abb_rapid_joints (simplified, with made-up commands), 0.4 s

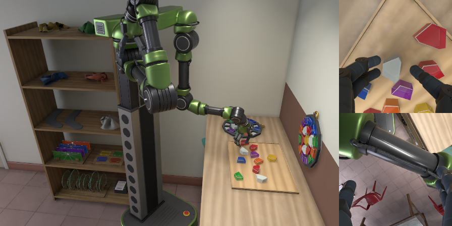R joints 29 79 129 20 115 -14, 232 -345 1566, 0 0 -100, 100 0 0, 126, tips 0 -75 146, 12 74 147, -12 74 147. L joints 14 -8 99 -33 -67 -123, 427 364 871, 0 0 -100, 43 90 0, 47, tips 0 32 146, 12 -32 147, -12 -32 147. Torso joints 763. Base. Camera 981 -1061 1855, -56 69 -46, 78 62 -2
T_ROB_R: MoveAbsJ [29.2,78.6,128.7,20.3,115.0,-14.3], v10, fine, tool0;
T_ROB_R: g_MoveTo 126.1;
T_ROB_R: Set_thumb [0.0,-74.8,145.6];
T_ROB_R: Set_index [11.5,73.6,146.7];
T_ROB_R: Set_middle [-11.5,73.6,146.7];
T_ROB_L: MoveAbsJ [14.2,-8.3,99.0,-32.8,-66.6,-122.6], v10, fine, tool0;
T_ROB_L: g_MoveTo 46.9;
T_ROB_L: Set_thumb [0.0,32.3,145.6];
T_ROB_L: Set_index [11.5,-31.7,146.7];
T_ROB_L: Set_middle [-11.5,-31.6,146.7];
Set_torso [762.8];
Set_base [0.0,0.0,0.0];

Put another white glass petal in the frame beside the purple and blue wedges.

T_ROB_R: MoveAbsJ [29.3,78.6,128.7,20.4,115.0,-14.4], v10, fine, tool0;
T_ROB_L: MoveAbsJ [11.1,-6.7,96.4,-33.7,-66.9,-120.1], v60, fine, tool0;
T_ROB_L: g_MoveTo 47.2;
T_ROB_L: Set_thumb [0.0,32.5,145.6];
T_ROB_L: Set_index [11.5,-31.9,146.7];
T_ROB_L: Set_middle [-11.5,-31.8,146.7];
